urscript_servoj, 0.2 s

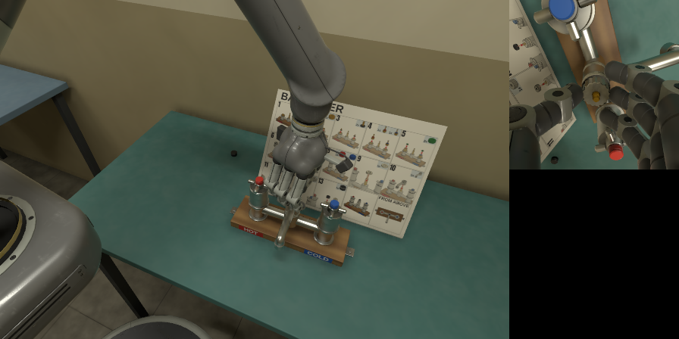R joints 4 42 -29 111 23 41 129, 506 -237 158, -1 0 -100, -97 24 0, 28, tips 0 -24 176, 30 19 177, 0 27 179, -30 18 177. Torso joints 908. Camera 72 -367 661, 62 34 -70, 49 -87 1
servoj([0.0757, 0.7380, -0.4999, 1.9349, 0.3963, 0.7195, 2.2470])
rq_move(209)
set_thumb([0.000, -0.024, 0.176])
set_index([0.030, 0.019, 0.177])
set_middle([0.000, 0.027, 0.179])
set_ring([-0.030, 0.018, 0.177])
set_torso([0.908])

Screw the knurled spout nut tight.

servoj([0.0765, 0.7384, -0.4998, 1.9351, 0.3954, 0.7201, 2.2456])
rq_move(199)
set_thumb([0.000, -0.027, 0.176])
set_index([0.030, 0.023, 0.177])
set_middle([0.000, 0.031, 0.179])
set_ring([-0.030, 0.022, 0.177])
